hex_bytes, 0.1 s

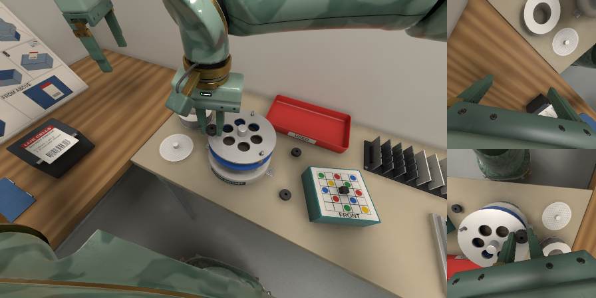R -25 271 238, -2 100 -1, -99 -2 15, 23. L -268 200 421, 0 100 0, 6 0 -100, 110. Base. Head 17 56. Camera 406, 0 83 56, 100 0 0

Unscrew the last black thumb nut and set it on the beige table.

7FF8007FC7FC8055D3EAB800800800800800800000800800800800800
